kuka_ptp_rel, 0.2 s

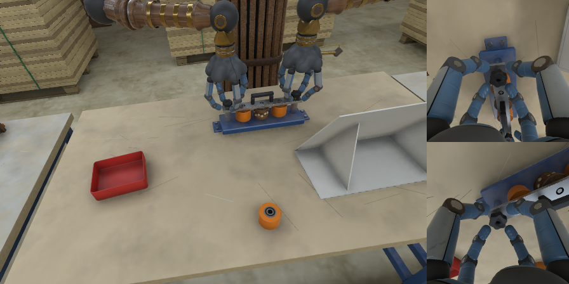R joints 46 81 -97 121 79 -89 48, 566 -145 111, 0 0 -100, 89 46 0, 50, tips 0 -35 179, 35 0 179, -1 35 179, -35 0 179. L joints 41 87 -101 124 81 -82 -51, 532 103 111, 0 0 -100, 70 71 0, 50, tips 0 35 179, 35 0 179, 0 -35 179, -35 0 179. Torso joints 388. Base. Camera 1288 -147 612, -72 -6 -69, -1 100 -8

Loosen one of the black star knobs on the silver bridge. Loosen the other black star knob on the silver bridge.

R: PTP_REL {A1 0.19, A2 -1.40, A3 0.95, A4 -0.05, A5 -0.61, A6 -1.58, A7 19.35}
R: GRIP(42.0)
R: SET_thumb({thumb_x 0.0, thumb_y 6.1, thumb_z 0.0})
R: SET_index({index_x -5.1, index_y 0.0, index_z 0.0})
R: SET_middle({middle_x 1.0, middle_y -6.2, middle_z 0.7})
R: SET_ring({ring_x 5.9, ring_y -0.1, ring_z 0.0})
L: PTP_REL {A1 -0.19, A2 1.20, A3 -0.90, A4 -0.08, A5 0.58, A6 1.46, A7 -20.20}
L: GRIP(42.2)
L: SET_thumb({thumb_x 0.0, thumb_y -4.4, thumb_z 1.0})
L: SET_index({index_x -5.6, index_y 0.8, index_z 1.7})
L: SET_middle({middle_x 0.0, middle_y 6.9, middle_z 0.0})
L: SET_ring({ring_x 5.4, ring_y 0.0, ring_z 0.8})
